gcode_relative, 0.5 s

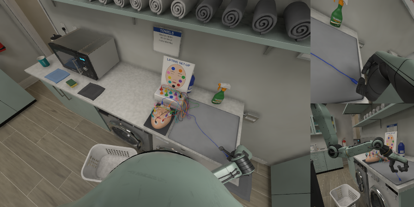R 384 -453 68, 5 -2 -100, 66 -75 5, 5, tips 22 39 129, 24 74 131, 8 52 89, -13 49 80. Base. Camera 104 8 912, 60 7 -80, 11 -99 0

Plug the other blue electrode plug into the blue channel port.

G91 G1 X-7.6 Y-10.0 Z-11.1 A1.7 B-0.1 C-3.0 S4.6
